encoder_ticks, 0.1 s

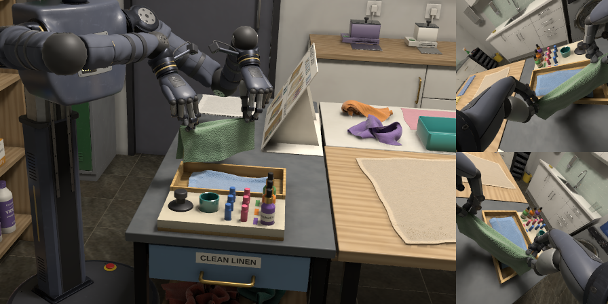R joints 99 16 -95 117 60 -96 118, 471 14 168, 5 10 -99, 96 -28 2, 2, tips 12 40 123, 23 57 124, 6 59 125, -10 42 56, -22 41 51. L joints 44 37 -23 112 56 -92 17, 539 183 167, -3 -10 -99, -89 45 -2, 2, tips 19 -41 123, 24 -60 125, 6 -57 124, -10 -42 56, -22 -42 51. Torso joints 703. Base. Camera 1440 -1078 689, -56 74 -38, 78 62 4
3171,2233,964,3374,2727,957,3387,2,12,40,123,23,57,124,6,59,125,-10,42,56,-22,41,51,2550,2467,1781,3326,2689,998,2237,2,19,-41,123,24,-60,125,6,-57,124,-10,-42,56,-22,-42,51,703,0,0,2048

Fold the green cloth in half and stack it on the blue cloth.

3169,2227,961,3349,2733,923,3424,0,17,57,116,22,50,122,6,49,120,-10,42,57,-21,41,51,2599,2424,1749,3234,2707,1023,2149,0,17,-57,116,22,-50,122,5,-49,121,-10,-43,56,-22,-42,51,703,0,0,2048
